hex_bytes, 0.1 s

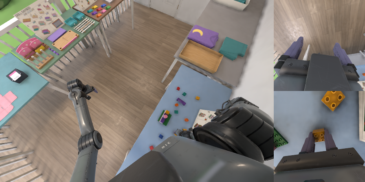R 377 953 -106, 0 100 0, 70 0 -71, 31. L -397 752 226, 0 100 0, 85 0 53, 94. Base. Camera 1731, 0 95 32, 100 0 0

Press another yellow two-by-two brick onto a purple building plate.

8008007BA800800800FF9800800800800800800000800800800
